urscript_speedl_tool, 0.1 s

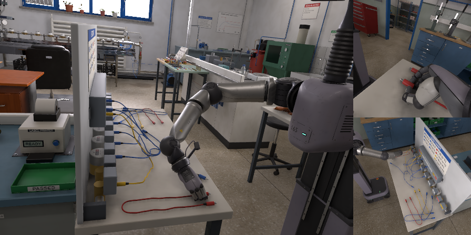R 143 503 689, 51 85 15, 29 0 -96, 3, tips 14 27 91, 16 49 92, 5 36 62, -8 34 55. Base. Camera 1352, 3 32 95, 99 -10 0

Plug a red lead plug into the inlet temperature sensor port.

speedl(in_tool([0.000, 0.000, 0.000, 0.00, 0.00, 0.00]), a=5)
rq_move(254)
set_thumb([0.005, 0.032, -0.028])
set_index([0.009, -0.027, -0.036])
set_middle([0.000, 0.000, -0.011])
set_ring([0.000, 0.000, -0.011])
set_base([0.000, 0.000, 0.00])
